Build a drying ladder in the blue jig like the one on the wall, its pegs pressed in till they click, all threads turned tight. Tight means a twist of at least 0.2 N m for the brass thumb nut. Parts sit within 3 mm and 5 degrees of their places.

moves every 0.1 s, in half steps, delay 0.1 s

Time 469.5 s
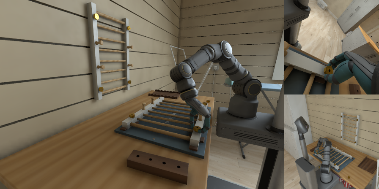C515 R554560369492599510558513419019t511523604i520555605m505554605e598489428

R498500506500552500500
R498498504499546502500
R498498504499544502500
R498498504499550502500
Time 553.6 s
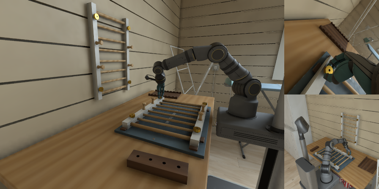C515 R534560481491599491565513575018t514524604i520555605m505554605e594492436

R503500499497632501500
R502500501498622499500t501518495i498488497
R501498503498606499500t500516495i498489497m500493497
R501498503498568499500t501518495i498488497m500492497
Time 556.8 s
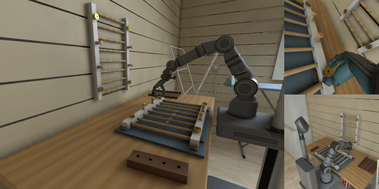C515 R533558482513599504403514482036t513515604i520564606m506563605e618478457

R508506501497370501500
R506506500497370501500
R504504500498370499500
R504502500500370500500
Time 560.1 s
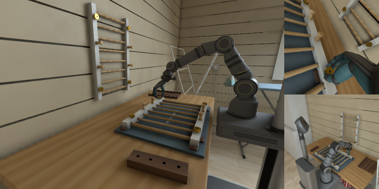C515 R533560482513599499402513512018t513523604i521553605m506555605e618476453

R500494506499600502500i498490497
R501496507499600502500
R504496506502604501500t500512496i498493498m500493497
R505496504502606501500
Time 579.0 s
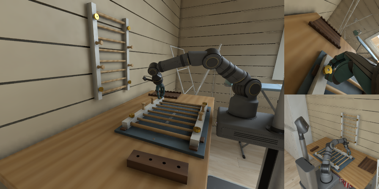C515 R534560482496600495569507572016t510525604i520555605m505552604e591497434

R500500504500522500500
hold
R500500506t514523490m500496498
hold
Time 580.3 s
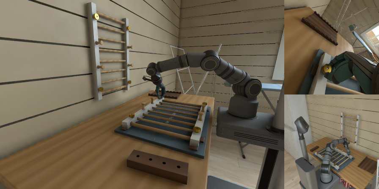C515 R534561481496600495575506566013t513527603i518556605m505548603e590499435

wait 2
Rt507518493i499486496
Rt504509497i500493498
Rt500499500i500500499m500501500
Ri500501500m500502500
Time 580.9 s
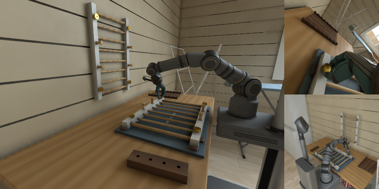C515 R534561480496600495575506566011t514527603i519557605m505545601e590499435

Rt501499500i500501500m500503501
Rt501499500i500502501m500503501
Rt501497500i500503500m500504501
Rt501489500i500511500m500515502
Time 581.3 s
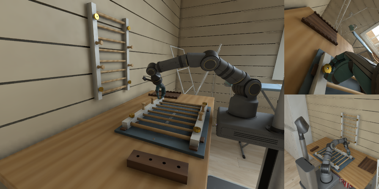C515 R534561480496600495575506565017t513524604i519559605m505548602e590499435

Rt500486500i501510500m500520502
Rt499490500i501506500m500517502
Rt499496500i501500500m500506501
Rt499500501i501497500m500500501
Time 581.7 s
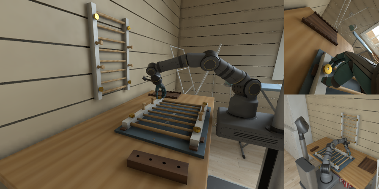C515 R534561481496600495575506566042t513512604i520567605m505567605e590499435

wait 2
R501496503t500501500
R499482508501500503500t500503500i500499500
R497468514501496503500t500509499i499496500m500497500
R497470512499476502500t500502500i500499500m500499500
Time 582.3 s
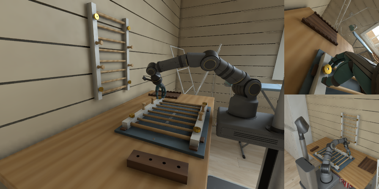C515 R534560481496600495575506566040t513513605i520566605m505566605e590499435

R499482508499452502500t500498500
R501490503499424502500
R501494503497406503500
R501494503497396503500t500499500
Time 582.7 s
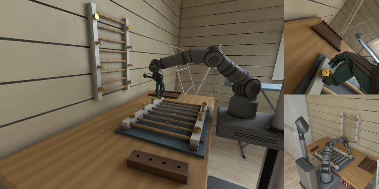C515 R533556483496600494556508583037t513515604i520564605m505565605e595492433

R498496504497394503500
R498496504497392501500
R498496504496394500500
R498494504496398500500
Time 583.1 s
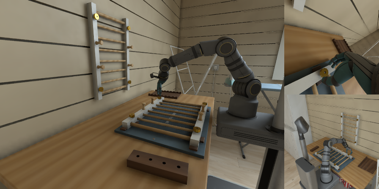C515 R533555483501600490491510599038t513514604i520565605m505565605e607481434

R497494503498410499500
R498496504498436499500
R498498504500464500500
hold
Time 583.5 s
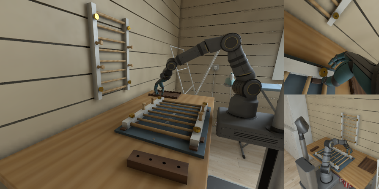C515 R533554483507599491439512578038t513514604i520565605m505565605e615476440

R499500502500496500500
hold
hold
hold
hold
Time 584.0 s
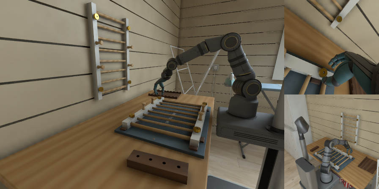C515 R533554483508599491434512574038t513514604i520565605m505565605e616475441

hold
R501506498501504503500
R500514494503508503500
R500524494505512504500
R500528496505514504500
R501526498504510502500
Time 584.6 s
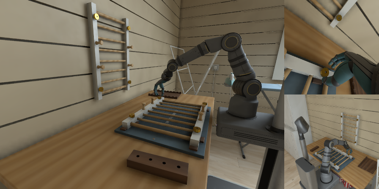C515 R533556482505600492437509577038t513514604i520565605m505565605e615476439

R500518500
R502510501
hold
hold
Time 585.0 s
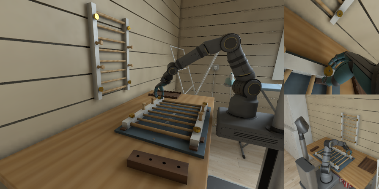C515 R533560482504600494441508580038t513514604i520565605m505565605e613477438

hold
Rt500503500i500498500m500498500
Rt500505500i500495500m500496500
Rm500496500
Rt500504500i500496500m500496500
Rt500504500i500496500m500496500
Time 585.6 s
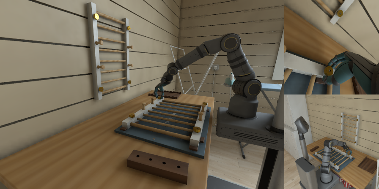C515 R533561482504600494441508580031t513518604i520561605m505562605e613477438

Rt500504500i500496500m500496500
Rt500504500i500496500m500496500
Rt500504500i500496500m500496500
Rt499500500i500498500m500496500
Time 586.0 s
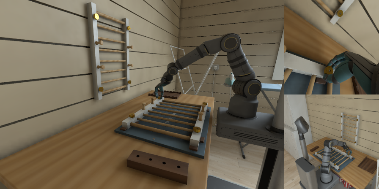C515 R533561482504600494441508580022t513522605i520556605m505557605e613477438

Rt500505498m500498499
Rt501515495i499494498m500494497
Rt502524491i498489496m500490495
Rt502524491i498488496m500489496
hold
hold
Rm499489496
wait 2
R498498504500508500500
R498498504500516500500
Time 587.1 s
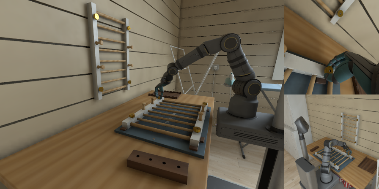C515 R533561482504600494441508580018t513524604i520554605m504555605e613477438

R498498504500522500500
R498498504499522502500
R500498504499522502500
R501498503500522500500
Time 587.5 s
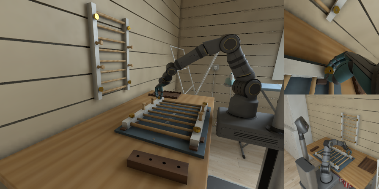C515 R533561482503600493451507587018t511524604i520553605m505556605e612478436

R501498503500524500500
R501498503500524500500t506524491m500488495
R500498504500522500500
R502498505500522500500
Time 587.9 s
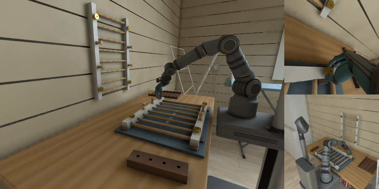C515 R532561482502600493464507593018t509524604i520553605m505556605e610479435

R501498503500522500500
R503498503500522500500t509524491i498491497
R501498503500516500500
hold
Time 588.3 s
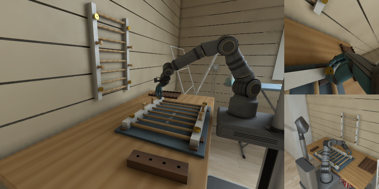C515 R532561482501600493476507597017t508524604i521553605m505556605e608480433

Rt511524491
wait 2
R503498503500508500500t512524491
R502498505500516500500
R502498505498522499500
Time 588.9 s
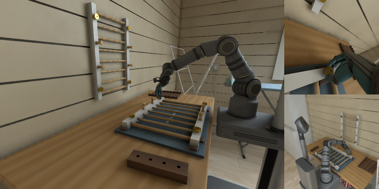C515 R532561482501600493479507598017t509524604i521553605m505556605e607481433

R502498505498522499500t512524491
R503498503500518500500
R503498503500514500500
R503498503500510500500
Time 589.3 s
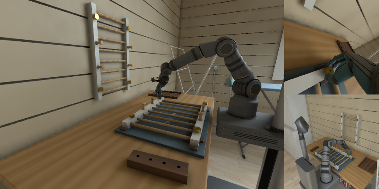C515 R532561482500600493491507599018t510524604i521553605m505556605e605482432

R502498505500510500500t512525490m500487494
R501498503500498500500
hold
hold
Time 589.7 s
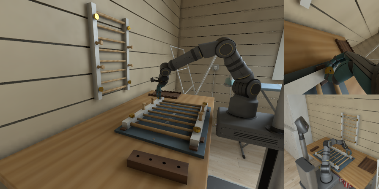C515 R532561482500600493495507600018t511524604i521553605m506556605e604483432

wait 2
Rt507514496i498494498m499493497
Rt501501500i500499500m500499500
Rt500499500i500501500m500501500
Rt500499500i500502500m501501500
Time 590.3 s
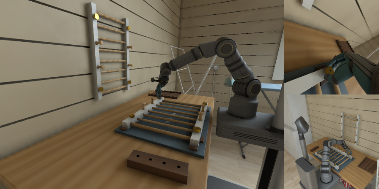C515 R532560482500600493493507599020t511522604i521553605m505557605e605482432

R502500501t501499500i500503500m500502500
Rt501498500i500503500m500503500
Rt501496500i499505500m500505500
Rt501496500i499505500m500503500
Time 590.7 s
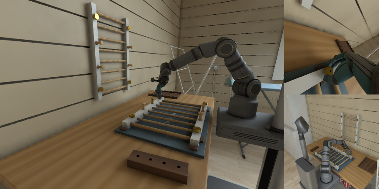C515 R533561482500600493493507600025t512520604i522557605m506560605e605482432

Rt501498500m500501500
hold
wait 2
R499482502
R499466502
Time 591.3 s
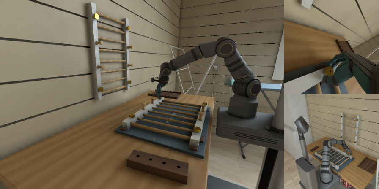C515 R533561482500600493493507600031t513517604i521561605m506562605e605482432

R501452503
R502454501
R502468501
hold
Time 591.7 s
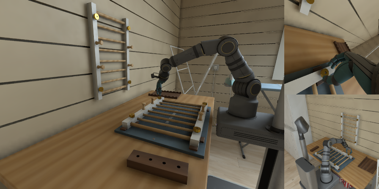C515 R533553482500600493493507600031t513517604i521561605m506562605e607481432

hold
hold
B499500500
B492498500
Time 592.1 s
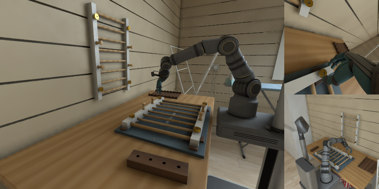C515 R533552482500600493493507600031t513517604i521561605m506562605e608480432

B479494500
B463490501
B451487501
B444486501
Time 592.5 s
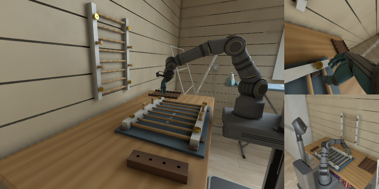C515 R543552479500600493493507599031t513517604i521561605m506562605e616480431

B443485501
B446486501
B454488501
B467492501
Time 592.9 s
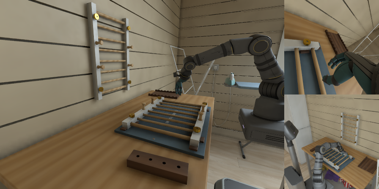C515 R567552473500600493493507599031t513517604i521561605m506562605e639480425

B483496501
hold
hold
hold
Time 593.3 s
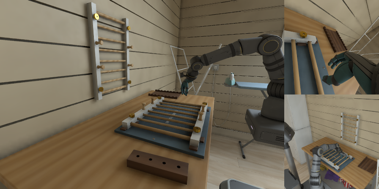C515 R573552471500600493493507599031t513517604i521561605m506562605e648480422

hold
hold
hold
R509490493t500497500i499503500m500503500
R520482482500494500500
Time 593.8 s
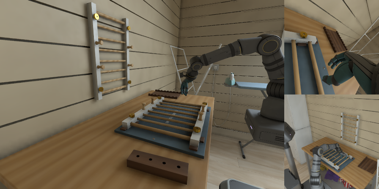C515 R572552471500600493493507599031t513517604i521561605m506562605e648480422

R538478466498478499500t500497500
R554484449496456498500
R573492433493432497500
R585500421491418496500
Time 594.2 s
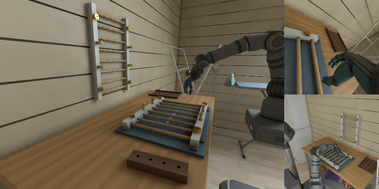C515 R578549466501600492480508598037t513515604i520564605m506564605e657475422

R581508425493424495500
R566516436495440496500
R544528456497466497500
R529532471
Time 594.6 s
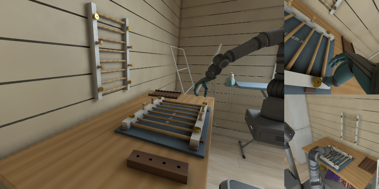C515 R593550452507599491438512578037t513514604i520564605m506564605e679469429

R516524487
R506512496
hold
hold
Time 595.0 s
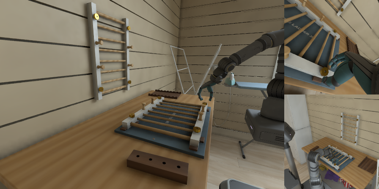C515 R597554448509599490434513574037t513514604i520564605m506564605e682468430

hold
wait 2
R498506504504502502500
R498514504505506504500
R498522504507508505500
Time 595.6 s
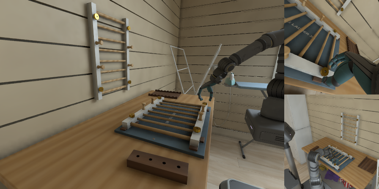C515 R597554448508599491434513574037t513514604i520564605m506564605e682468429

R499526502506508507500
R499522502505506504500
R499518502
R499510502
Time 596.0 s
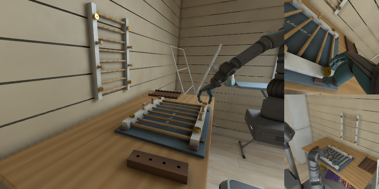C515 R597559448505600494437508578037t513514604i520564605m506564605e680469428

hold
hold
hold
Rt500506500i500496500m500495500
hold
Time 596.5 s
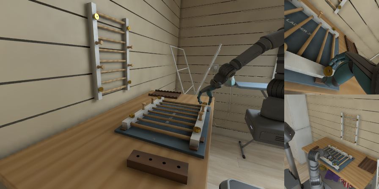C515 R597560448505600494438507578036t513515604i520563605m506564605e679469428

Ri500496500m500495500
Rt500504500i500496500m500495500
Rt500504500i500496500m500495500
Rt500499500i500496500m500495500
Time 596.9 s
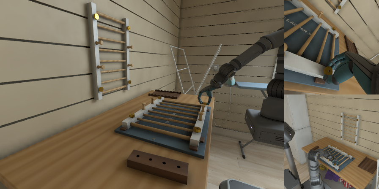C515 R597560448505600494438507578025t513520604i520559605m506558605e679469428

Ri500496500m500495500
Ri500496500m500499500
Ri500496500m500501500
Rt500504499i500499500m500497499
Rt501512498i500496499m499494498
Rt502518496i499493498m499491497
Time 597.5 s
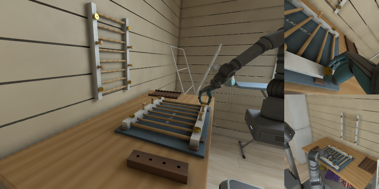C515 R597560449505600494438507578023t513519604i520555605m506555605e679469428

Rt502518495i499492497m499491496
Rt502518495i499491497m500490496
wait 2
R498498499500508500500
R498498499500516500500
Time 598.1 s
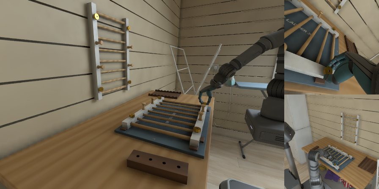C515 R597560449504600494439507579018t512522604i521554605m505553605e679469428

R498500499500520500500
R500500500500522500500
R500500500500522500500
R500498500500522500500t505520494i498490497m499489496
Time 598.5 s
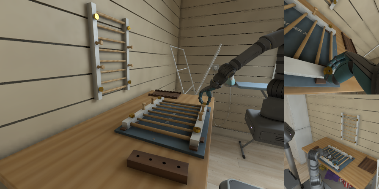C515 R597560448504600494450507586018t510522604i521553605m506553605e676469427

R499498502500522500500t506523492i498489496m499488495
R501500503500522500500t507525491i497488496m499486494
R501500503500522500500t508525491
R501500503500522500500t509525491
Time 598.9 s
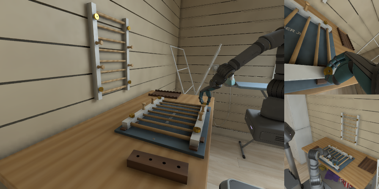C515 R596560448503600494460507592018t508523604i520553605m506553605e675469426

R502500501500522500500t510525491i498489496
R502498501500522500500
Rt512525491
R501500503500498500500
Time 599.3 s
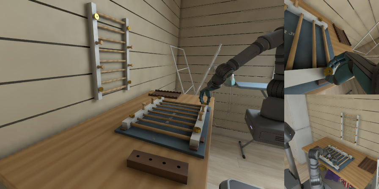C515 R596560448501600493472507596017t506523604i520552605m506554606e672470425

R501500503500492500500t514525491m498485493
hold
hold
Rt514526490
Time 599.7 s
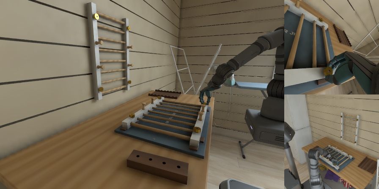C515 R597560448502600494469506595017t508523604i520552605m504553605e673469425

hold
R498500499500510500500t513525490i497487495m501489495
R498500499500516500500
R498500499500522500500
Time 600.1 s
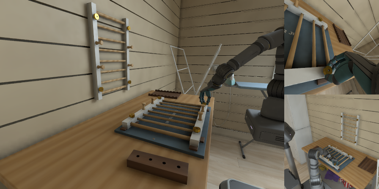C515 R597560448501600494472506596016t510524604i521554605m503551605e673470425

R498500499500522500500i496485494
R498500499500516500500
hold
hold
